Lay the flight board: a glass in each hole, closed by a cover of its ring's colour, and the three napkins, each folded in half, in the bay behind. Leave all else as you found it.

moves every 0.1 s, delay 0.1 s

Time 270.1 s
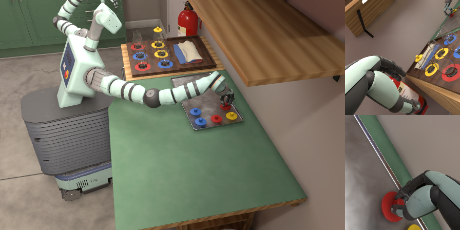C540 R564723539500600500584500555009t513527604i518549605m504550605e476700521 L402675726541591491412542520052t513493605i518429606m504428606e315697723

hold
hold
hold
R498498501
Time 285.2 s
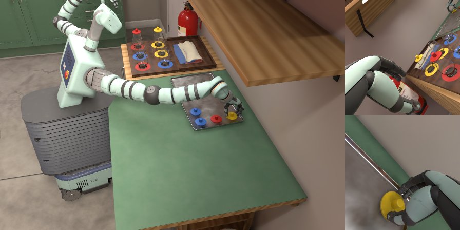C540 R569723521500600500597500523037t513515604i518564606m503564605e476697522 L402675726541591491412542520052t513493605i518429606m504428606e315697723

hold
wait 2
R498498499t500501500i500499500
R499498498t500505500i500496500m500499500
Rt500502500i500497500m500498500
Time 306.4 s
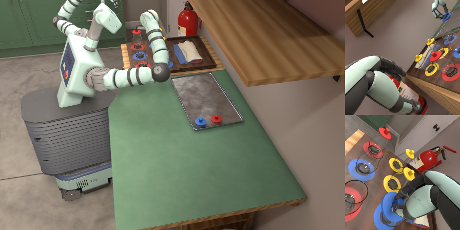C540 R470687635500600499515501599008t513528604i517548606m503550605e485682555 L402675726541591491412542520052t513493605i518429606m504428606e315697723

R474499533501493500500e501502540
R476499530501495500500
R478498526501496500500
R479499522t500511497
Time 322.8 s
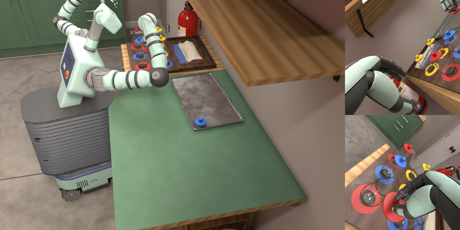C540 R462688624500600499491501600008t512529604i517547605m504551605e484684544 L402675726541591491412542520052t513493605i518429606m504428606e315697723

R485502513t501507498i500495498m500498499e504502519
R488504510
R490504507
R492503505i500496499
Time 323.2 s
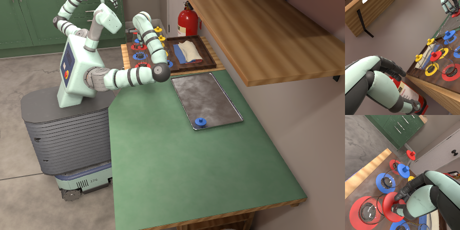C540 R455690630500600500490500600008t512529604i517547605m503552605e485684551 L402675726541591491412542520052t513493605i518429606m504428606e315697723

R496501502
hold
hold
hold
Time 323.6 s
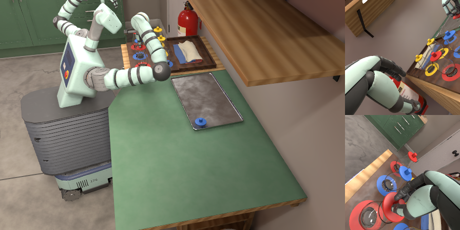C540 R454691631500600500490500600008t512529604i518547605m503552605e485684551 L402675726541591491412542520052t513493605i518429606m504428606e315697723

hold
R500499498
hold
R500499498
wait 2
R500501497
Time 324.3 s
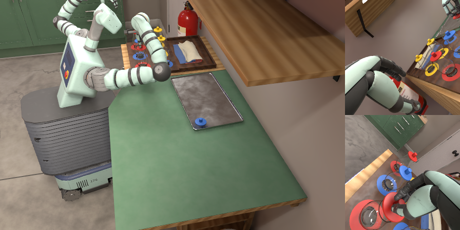C540 R454691631500600500490500600008t512529604i518547605m503552605e485684551 L402675726541591491412542520052t513493605i518429606m504428606e315697723

R500504496
R500507496
R500508498
R499505499
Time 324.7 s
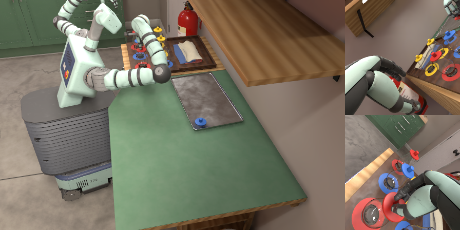C540 R455694630500600500490500600008t512529604i518547605m503552605e485687550 L402675726541591491412542520052t513493605i518429606m504428606e315697723

R499503499
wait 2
Rt501505498
Rt500502500i500499500m500499500
Rt500499500i500501500m500501500
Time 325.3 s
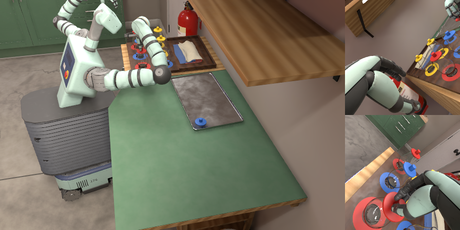C540 R454695630500600500490500600008t512529604i518547605m503552605e485687549 L402675726541591491412542520052t513493605i518429606m504428606e315697723

Rt500499500i500502500m500502500
Rt500498500i500502500m500502500
Rt500498500i500503500m500503500
Rt500495500i500507500m500506500
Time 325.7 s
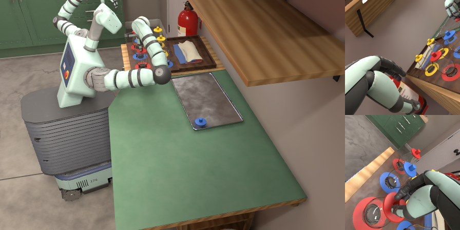C540 R454695630500600500490500600013t512526604i518550605m503554605e485687549 L402675726541591491412542520052t513493605i518429606m504428606e315697723

Rt500489500i500513500m500511500
Rt500489500i500513500
Rm500505500
Rm500501500
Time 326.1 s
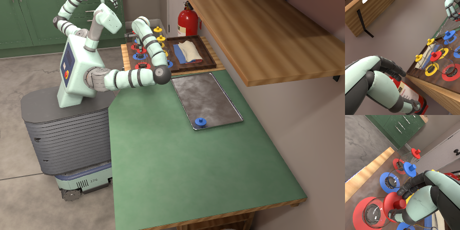C540 R454695630500600500490500600035t512516605i518563605m503565605e485687549 L402675726541591491412542520052t513493605i518429606m504428606e315697723

Ri500501500
hold
Rt501500500
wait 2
R499492499
R500486498
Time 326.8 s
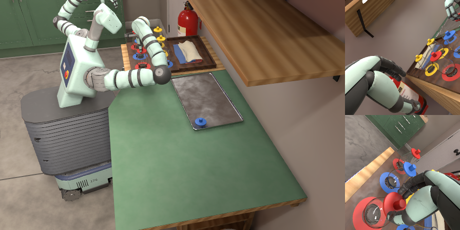C540 R454694630500600500490500600037t513515604i518564605m503564605e485686550 L402675726541591491412542520052t513493605i518429606m504428606e315697723

R503483494
R509482489
R517487482
R524493476500501500500
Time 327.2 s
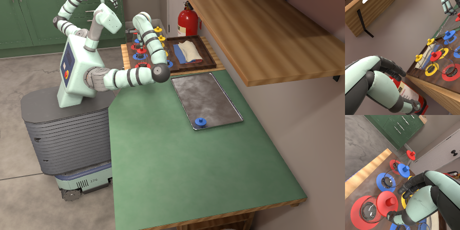C540 R459688626500600500490500600037t513515604i518564605m503564605e484684545 L402675726541591491412542520052t513493605i518429606m504428606e315697723

R529498472500504500500
R531501469500506500500e492511469
R531502466499508500500e490511468
R531503464499511500500
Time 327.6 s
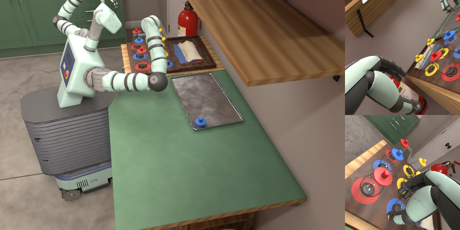C540 R472688612500600500499500600037t513515604i518564605m503564605e480688531 L402675726541591491412542520052t513493605i518429606m504428606e314697723

R530504463500513500500
R529504463500515499500
R527504463499516499500
R526504462499516500500
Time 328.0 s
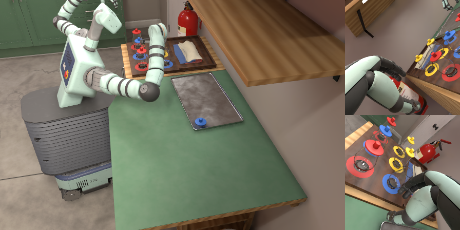C540 R485691596500600501521499598037t513515604i518564605m503564605e469688514 L402675726541591491412542520052t513493605i518429606m504428606e315697723

R526505461499516500500
R525505460499515499500
R523505460500514500500
R522506460500513500500e449458484
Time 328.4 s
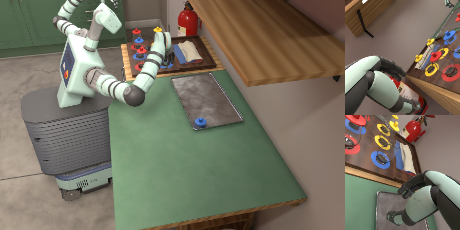C540 R497694579499600501542500591037t513515604i518564605m503564605e451679501 L402675726541591491412542520052t513493605i518429606m504428606e315697723

R522505459499514499500
R521505457499514499500
R520506457499514499500
R520506458500514499500
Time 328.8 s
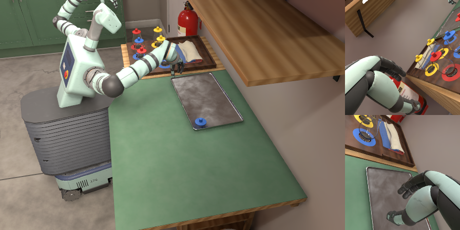C540 R506696560500600500561500580037t513515604i518564605m503564605e435667499 L402675726541591491412542520052t513493605i518429606m504428606e315697723

R519506458500513500500
R519507458499512500500
R519508458499512500500
R519509459499511500500
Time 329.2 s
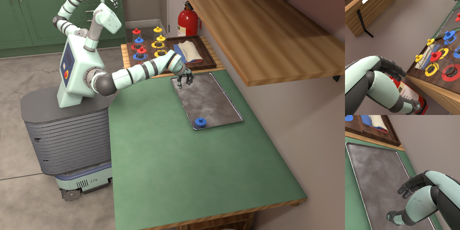C540 R515700541500600501575500566037t513515604i518564605m503564605e431666498 L402675726541591491412542520052t513493605i518429606m504428606e315697723

R519511460499510500500
R519512461499509500500
R518513463499506500500
R518515466500504500500
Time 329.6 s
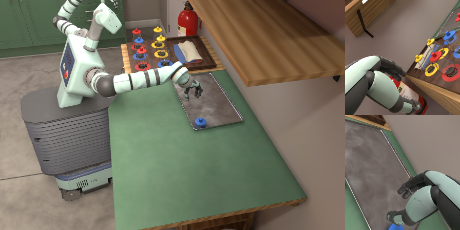C540 R524705524500600500583500556037t513515604i518564605m503564605e434668498 L402675726541591491412542520052t513493605i518429606m504428606e315697723

R517516471
R515517477499501500500
R511519482
R508520487
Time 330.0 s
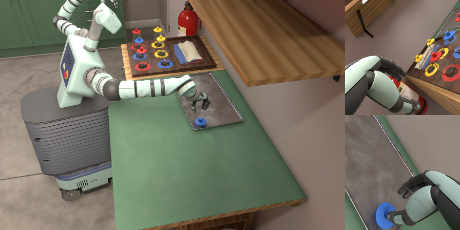C540 R530714512500600500584500554037t513515604i518564605m503564605e439673498 L402675726541591491412542520052t513493605i518429606m504428606e315697723

R504518494
R500516499
R499513501
R499510500
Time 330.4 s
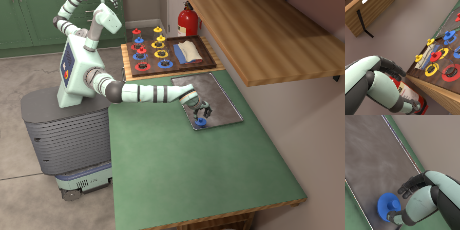C540 R532721511500600500584500554037t513515604i518564605m503564605e440674497 L402675726541591491412542520052t513493605i518429606m504428606e315697723

R499505500
hold
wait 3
R498498501
hold
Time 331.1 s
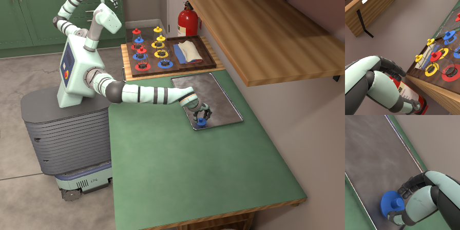C540 R532723511500600500584500554037t513515604i518564605m503564605e440674497 L402675726541591491412542520052t513493605i518429606m504428606e315697723

hold
R499498500
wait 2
Rt500501500i500499500
Rt500505500i500497500m500499500
Rt500502500i500498500m500498500
Rt500502500m500499500
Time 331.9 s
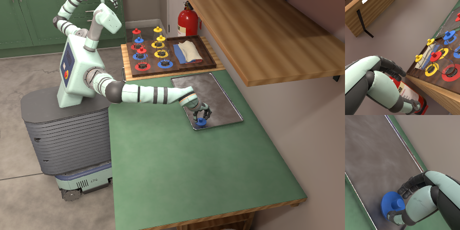C540 R531723511500600500584500554034t513517605i518562605m503564605e440674497 L402675726541591491412542520052t513493605i518429606m504428606e315697723

Rt500506499i500496499m500497500
Rt499500500i500499500m501500500
Rt500504500i500497500m500499500
Rt500500501i500499500m500498500
Rt500502500i500497500m500495500
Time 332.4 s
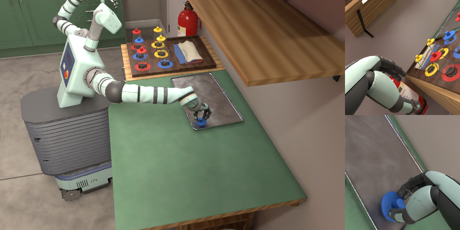C540 R531723511500600500584500554028t513520604i518559605m504562605e440674497 L402675726541591491412542520052t513493605i518429606m504428606e315697723

Ri500499500m500499500
Rt500506499i500497500m500499500
Rt500501500i500499500m500498500
Rt500504500i500496500m500495500
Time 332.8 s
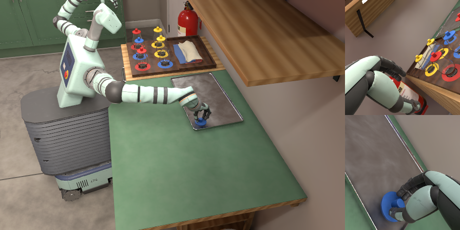C540 R531723511500600500584500554022t513523604i518557605m504559605e440674497 L402675726541591491412542520052t513493605i518429606m504428606e315697723

Rt500503500i500496500
Rt500504500i500496500m500495500
Rt500504500i500496500m500495500
Rt500504500i500496500m500495500
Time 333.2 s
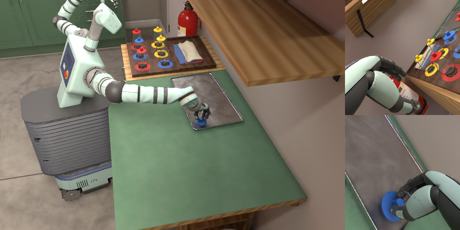C540 R531723511500600500584500554014t513527604i518553605m504554605e440674497 L402675726541591491412542520052t513493605i518429606m504428606e315697723

Rt500504500i500495500m500495500
Rt500501500i500499500m500499500
Rt500505498i500498499m500499499
Rt501510496i499495498m500498498
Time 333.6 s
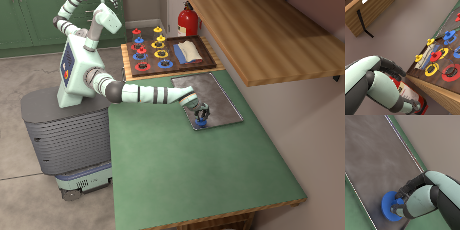C540 R531723511500600500584500554011t513527605i518551606m504551606e440674497 L402675726541591491412542520052t513493605i518429606m504428606e315697723

Rt501511496i499494498m500497498
Ri499493498m500496499
Rt500508498i500494498m500496499
Rt500506499i500495499m500497499
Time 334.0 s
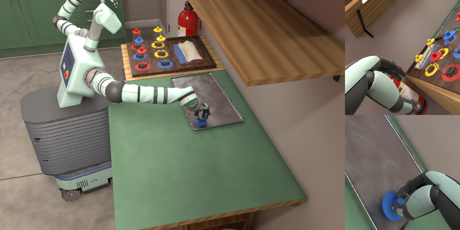C540 R531723511500600500584500554009t513529604i517550605m503551605e440674497 L402675726541591491412542520052t513493605i518429606m504428606e315697723

hold
Rt500507498i500496499
R500495500
R500490500
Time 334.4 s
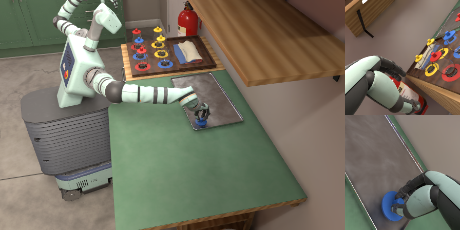C540 R531723511500600500584500554009t513529604i518550606m503551605e440674497 L402675726541591491412542520052t513493605i518429606m504428606e315697723

R498483501
R497477502
R496474507
R494472515
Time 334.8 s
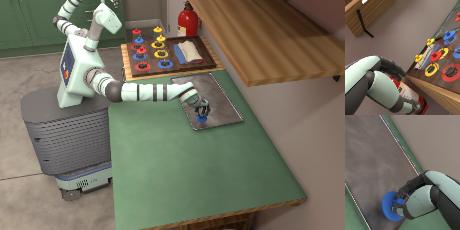C540 R531715512500600500584500554009t513529604i518550605m503551605e440673498 L402675726541591491412542520052t513493605i518429606m504428606e315697723

R491473524
R488475532
R486478537t500508498i499495498m501496499
R485481540501499500500t500509497i499494498
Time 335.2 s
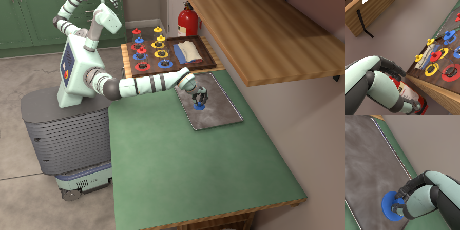C540 R527704524500600499584500554009t513529604i518550605m503551605e437670498 L402675726541591491412542520052t513493605i518429606m504428606e315697723

R485484542m500496498
R486486542501499500500t500510497m500496498
R486488542
R486489543501499500500
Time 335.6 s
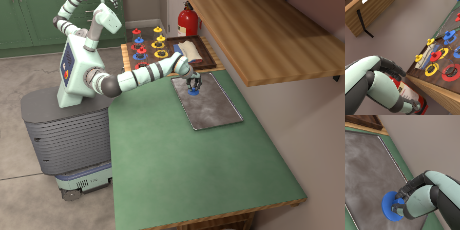C540 R522698542500600500584500555009t513529604i518550605m503551605e437668500 L402675726541591491412542520052t513493605i518429606m504428606e315697723

R485490543501498500500
R485491543500498500500e527519503
R486493541e548547505
R488494535501499500500e554557511
